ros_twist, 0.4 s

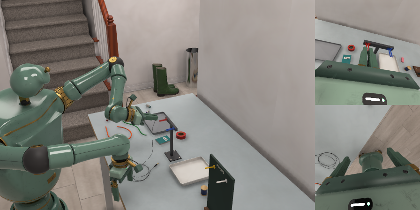R 563 -52 135, 0 0 -100, 0 -100 0, 110. L 539 360 224, 70 63 -34, 67 -74 0, 5. Camera 1071 -931 1040, -33 82 -47, 93 36 -3

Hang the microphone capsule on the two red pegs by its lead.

right_twist: {linear: {x: 0.000, y: 0.000, z: 0.000}, angular: {x: 0.00, y: 0.00, z: 0.00}}
right_gripper: {position: 0.110}
left_twist: {linear: {x: 0.027, y: 0.018, z: -0.003}, angular: {x: 0.00, y: 0.00, z: 0.00}}
left_gripper: {position: 0.005}
